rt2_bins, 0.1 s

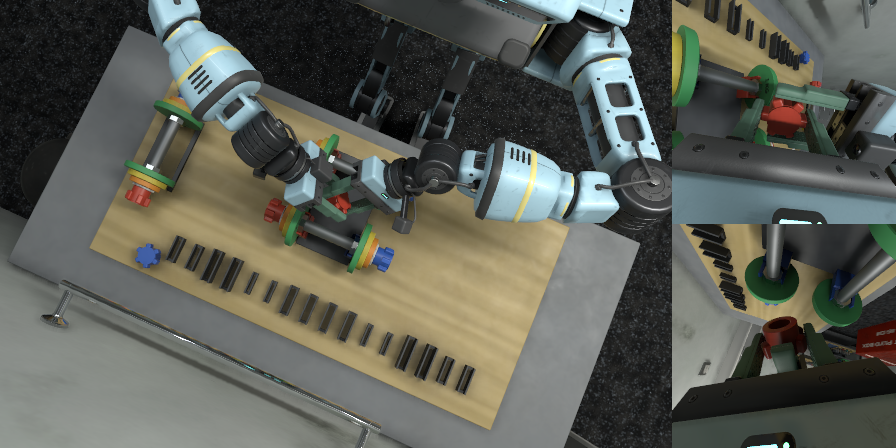R 525 -26 218, 9 70 -71, -86 -30 -41, 51. L 525 -30 219, 49 -65 -58, -10 -70 70, 53. Base. Camera 664 36 1160, -10 -5 -99, -40 92 -1

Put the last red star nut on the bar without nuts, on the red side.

0 128 128 128 128 128 128 159 128 128 128 128 128 128 89 128 128 128
